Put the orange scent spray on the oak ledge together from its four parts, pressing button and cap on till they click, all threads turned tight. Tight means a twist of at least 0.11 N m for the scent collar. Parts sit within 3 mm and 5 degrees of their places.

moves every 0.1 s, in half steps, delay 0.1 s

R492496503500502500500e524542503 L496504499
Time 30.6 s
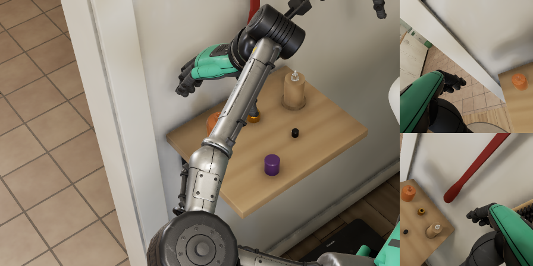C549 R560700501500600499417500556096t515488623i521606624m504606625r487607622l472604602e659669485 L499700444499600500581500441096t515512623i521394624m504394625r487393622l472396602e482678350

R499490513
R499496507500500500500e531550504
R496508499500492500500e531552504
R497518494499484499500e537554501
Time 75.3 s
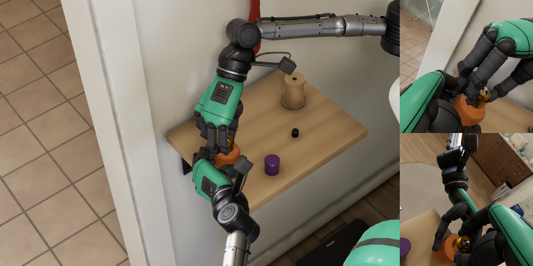C549 R499754463498600498436497423026t514521625i524561626m507562626r490540566l478539560e589716501 L497765466536541584591503459044t515487624i520429625m504427625r488427622l473413609e492742329

R494506503499602501500t502516497i499496498m499494497r500500497l501501498
R493504502499602501500t503521495i498493497m499490496l501500497e568476524
R493504502499602501500i498492497m499489496r500500497l501500497 Lr499505499l495503501
R494504503499604501500t502519495r500500497
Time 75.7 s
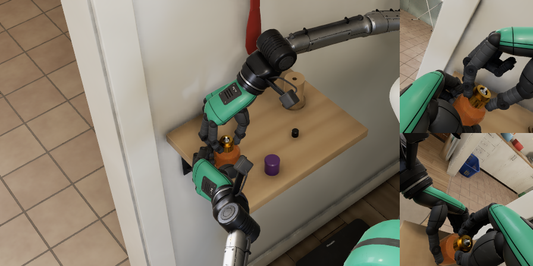C549 R499754464496600500404496474022t514524625i524561625m506562625r490540564l479539557e596714504 L497765466536541583591503459044t515487624i520429625m504427625r488427622l473413609e492742329

R494506503499604499500r500500497l500500498
R494506503500604500500r500500497l500500498
R494506503500604500500
R496506504501604499500r500501497l500501498e452502478
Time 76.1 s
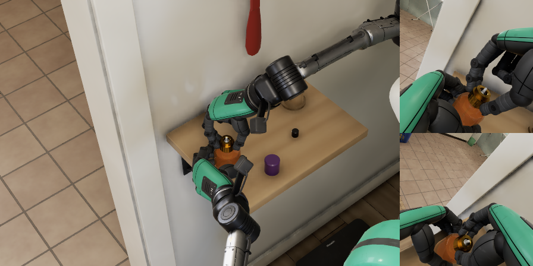C549 R499754464495600502410495543022t514524624i524561625m506562626r490540560l479539555e590714502 L497765466536541583591503459044t515487624i520429625m504427625r487427622l473413609e492742329

R497506503500604497500
R497506503500598497500e448496471
R496506502500566497500i499491497r499501498l500501498
hold
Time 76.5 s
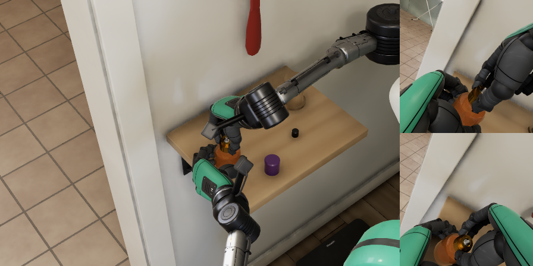C549 R499754465496600504457495590022t514525624i524561625m506562626r490541558l479540553e575715493 L497765466536541584591503459044t515487624i520429625m504427625r487427622l473413609e492742329

hold
Rr500502499l500501499
hold
R494504500501498499500t501509498i499496499m500495498r500501500
R494504500500494500500t499500500i499500500m500499500r500499500l500499501
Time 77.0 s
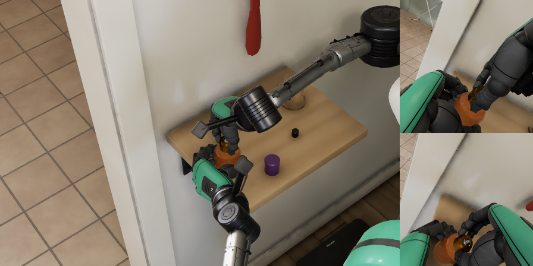C549 R499754465498600504462495592022t514525624i524561625m506562626r490543556l478542551e572714491 L497765466536541584591503459044t515487624i520429625m504427625r487427622l473413609e492743329

R494504500500488500500t500499500i500501500m500501500
R494504500500480500500t500499500i500501500m500502500r500499500
R493504499500458500500t500499500i500502500m500502500e564488543
R493504499499428499500t500498500i500503500m500503500
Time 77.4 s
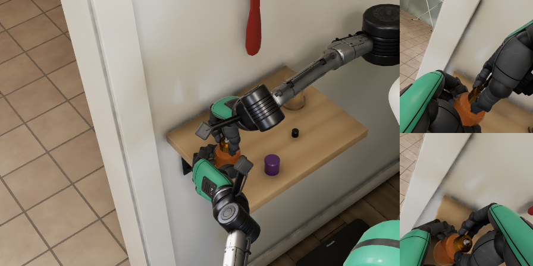C549 R499754464497600504452495587026t514522625i524563626m506564626r490541556l478541551e575713494 L497765466536541584591503459044t515487624i520429625m504427625r487427622l473413609e492742329

R494504500499406499500t500496500i500507500m500507500r500498502l501500502
R494504500500398500500t500498500r500499506l501498503e616492558
R493502499500396500500t500501500m500504499r500500505l501499505
R493502499500396500500t501503500r500500503l500499503
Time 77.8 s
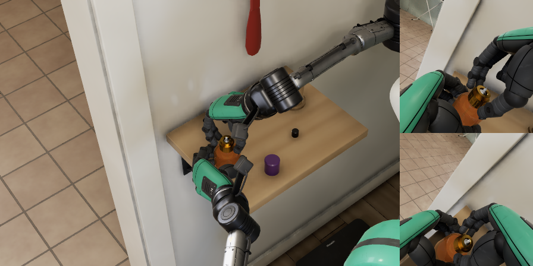C549 R499754464497600503414496550035t514519625i524569626m506570626r490540559l478540553e586712500 L497765466536541584591503459044t515487624i520429625m504427625r487427622l473413609e492742329

R493500499499396501500t501503500r500500502l500500502
R494500500499400501500r500500502l500500502
R494500500499402501500r500500502
R493502499499402501500r500500502l501500502
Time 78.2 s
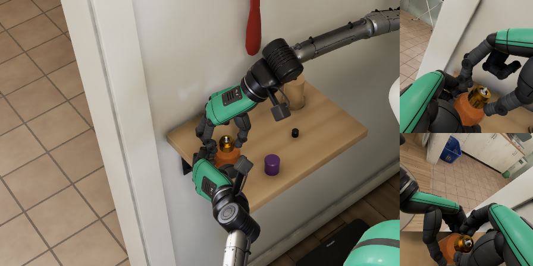C549 R499754464497600501402497482034t515522625i524570626m506571625r490540563l478539557e596712504 L497765466536541584591503459044t515487624i520429625m504427625r487427622l473413609e492742329

R493502499497400500500r500500502e501510499
R494500500497398500500r500500502
R494500500497396500500t499501499l500500501
R496504499497396500500t499502499
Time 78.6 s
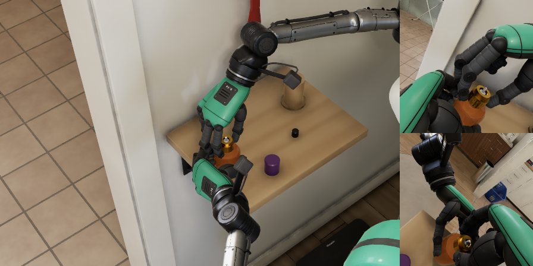C549 R499754463498600499442497419034t516522625i524570626m506571625r490540566l479539559e587714500 L497765466536541584591503459044t515487624i520429625m504427625r487427622l473413609e492742329

R496502499497410500500
R494502500499448499500t499502500
Lt499470494i500516496r501505499l494502500
hold
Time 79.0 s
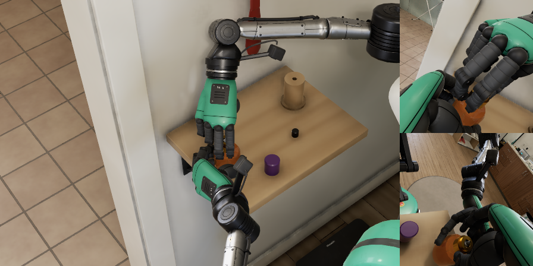C549 R499754463499600497487497401034t515522624i524570626m506571625r490540566l479539560e577715495 L497765466536541584591503459044t515487624i520429625m504427625r487427622l473413610e492742329

R494502500500498500500t499502500
Rt499503500 Ll495504501
hold
Rt499502500i500498500m500499500e532494521
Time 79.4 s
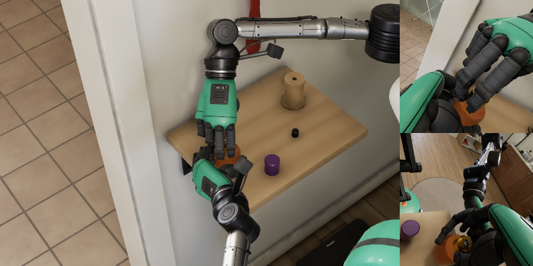C549 R500754463499600497489497401034t515522625i524570626m506571625r490540566l479539560e577715494 L497765466536541584591503459044t515487624i521429625m504427625r488427622l473413609e492742329

R493504502500504500500t500501500i500494500m500495500
R493504502500508500500
R493504502499516499500i499494500m500495500
R493504502499526499500i499494500m500495500
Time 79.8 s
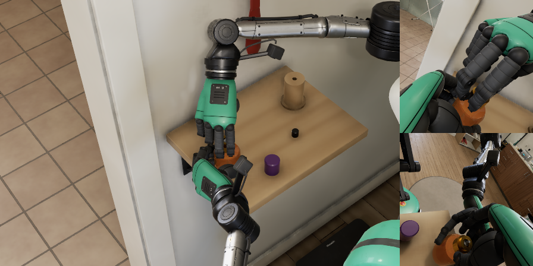C549 R499754463499600497486497401029t515522625i524565626m506567625r490540566l479539560e577714495 L497765466536541584591503459044t515487624i521429625m504427625r488427622l473414609e492742329

R493506502500552500500i500494499m500495500
R493506502500580500500i500498499m500495500
R492506503500598500500m500495500e608490548
R492504503499602499500t501505499m501500500e601478541
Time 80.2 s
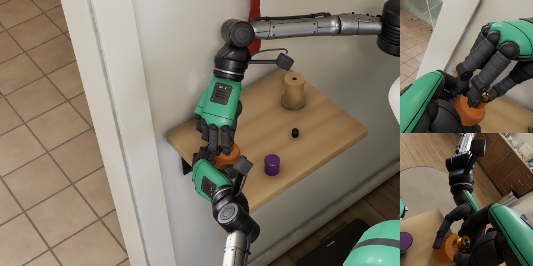C549 R499754463498600498454497411025t515521625i524561625m506561625r490540566l479539560e585715499 L497765466536541584591503459044t515487624i521429625m504427625r488427622l473414609e492742329

R493504502499600501500t501511498i499495499m500498498r500500499l500500499
R493506502499600501500t501517496i499492498m500494497r500500497l500500497
R493504502499600501500t502520495i498490497m499492496l501500497
R494506503497602500500r500500497
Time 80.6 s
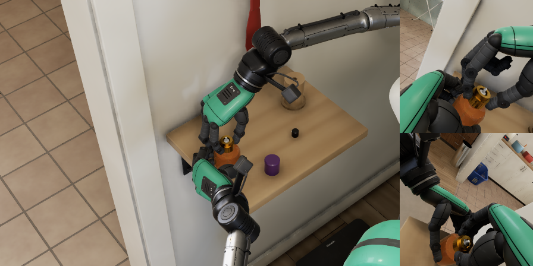C549 R498754464496600500408497461023t514523624i524560625m506561625r490540565l478539558e596711504 L497765466536541583591503459044t515487624i521429625m504427625r488427622l473414609e492742329

R494506503500602500500r500500497l501501498
R494506503500604500500m500492497r500500497l501500498
R494506503500604500500r500500497l500500498e467498489
R497506503499604499500r500500497l500500498
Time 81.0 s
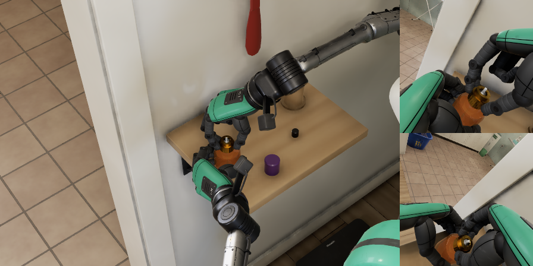C549 R499754464496600501405495529022t514524624i523560625m505561625r490540561l479540555e591711503 L497765466536541583591503459044t515487624i521429625m504427625r488427622l473414609e492742329

R497506503500604497500
R496506502501604496500r500501498l500501498e442502466
R497506500501576496500e464492477
R496506499501538496500
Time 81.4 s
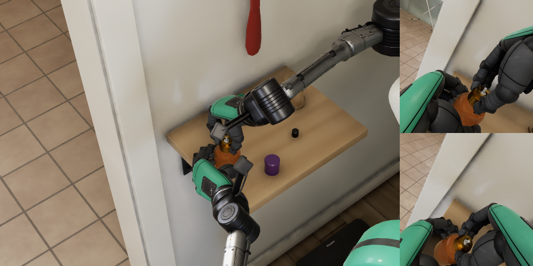C549 R499754465496600503447495585022t514524624i523560625m506561625r490540558l479540553e576711495 L497765466536541583591503459044t515487624i521429625m504427625r488427622l473414609e492742329

Rr499501499l500501499
hold
hold
R494504500500496500500t502512498i499493498m500494498 Lt501470494l494502500
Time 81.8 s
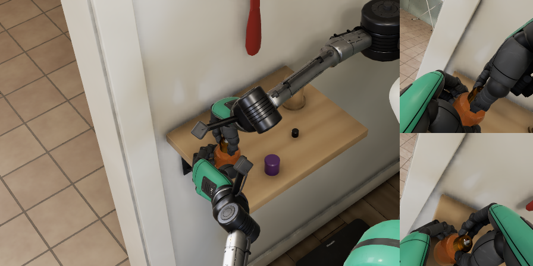C549 R499754465498600504462495592022t514524624i523561625m506561625r490541557l478541552e572710492 L497765466536541583591503459044t514487624i521429625m504427625r488427622l473414609e492742329

R494504500500492500500t500503500i500498500m500499500
R494504500500482500500t500499500i500501500m500501500
R494506500500470497500t500499500i500501500m500501500 Ll494504501
R493506499500442497500t500498500i500502500m500502500
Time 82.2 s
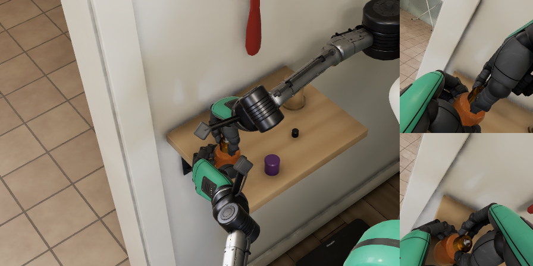C549 R499754465497600504456495590024t514523625i524562626m506562625r490541557l478541551e573710493 L497765466536541583591503459044t515487624i521429625m504427625r488427622l473414609e492742329

R492504500500416500500t500498500i500502500m500502500e599488558
R494502500499402501500t500496499i500507499m500507499r500500502l500499501
R494502500500398500500t500498500m500507500l500500503
R493502499500396500500t501500500i500505500m500505500r500499506l500499504e606494541
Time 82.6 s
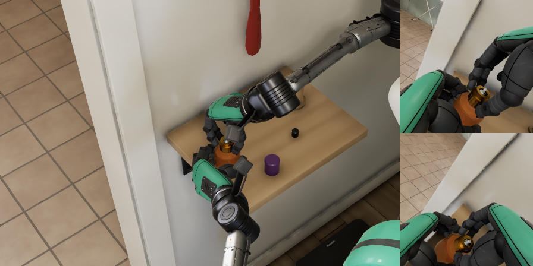C549 R499754464497600503418496557031t514520624i524565626m506566625r490541557l478541552e584709500 L497765466536541584591503459044t515487624i521429625m504427625r488427622l473415609e492742329

R493502499499396501500t501503500r500499504l500499502
R494500500499400501500t501504500l501498504
R494500500499402501500t500503500r500500502
R494500500499402501500m501500500l501499504
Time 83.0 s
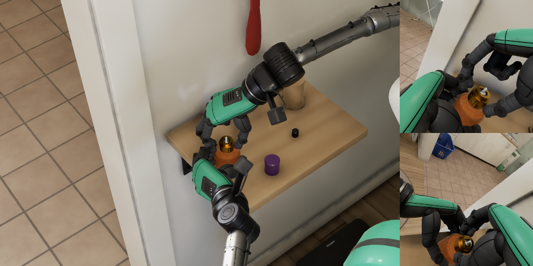C549 R499754464497600501401497490034t515522624i524570625m506571625r490540562l478540556e595708504 L497765466536541583591503459044t515487624i521429625m504427625r488427622l473415609e492742329

R493502502497400500500r500500502l500500502
R494502500497400500500r500500502
R494502500497398500500r500500502e475516488
R496502502499396501500t499502500
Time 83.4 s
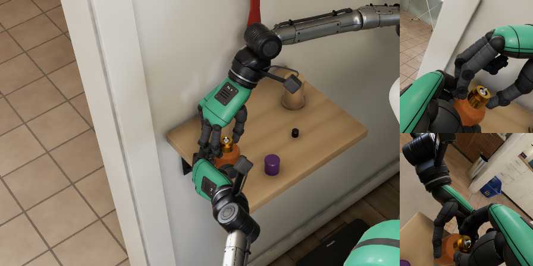C549 R499754463497600499429497430034t515522625i524570625m507571625r490540565l478539559e591712503 L497765466536541584591503459044t515487624i521429625m504427625r488427622l473415609e492742329

R496502502500398500500
R496502499499428499500
R494502500499466499500
Rt499503499
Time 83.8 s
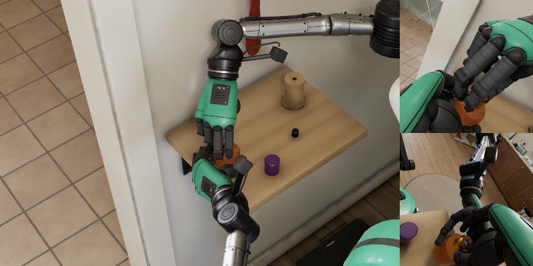C549 R499754463498600497485497401034t515522625i524570625m507571625r490540566l478539560e578713495 L497765466536541584591503459044t515487624i521429625m504427625r488427622l473415609e492742329

hold
hold
R493504499500504497500t500501500i500495500m500496500
R493504499499508499500m500495500
